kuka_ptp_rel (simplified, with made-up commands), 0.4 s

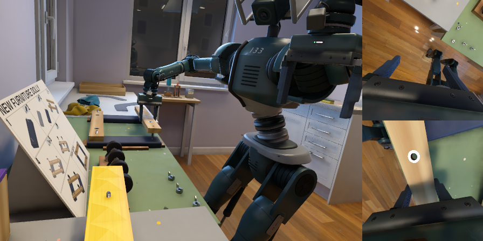R joints 72 82 -89 116 -100 76 -54, 364 -381 81, 1 0 -100, 100 -1 1, 55. L joints 52 123 -32 131 -59 94 -145, 221 412 320, 0 0 -100, 28 -96 0, 110. Torso joints 386. Base. Camera 594 767 370, -32 -92 -23, -95 30 11

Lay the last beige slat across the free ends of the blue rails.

R: PTP_REL {A1 -0.90, A2 -0.39, A3 -0.48, A4 -0.63, A5 -0.69, A6 -1.20, A7 -0.02}
R: GRIP(44.3)
L: PTP_REL {A1 -0.12, A2 -0.08, A3 0.20, A4 0.02, A5 0.02, A6 0.05, A7 0.15}
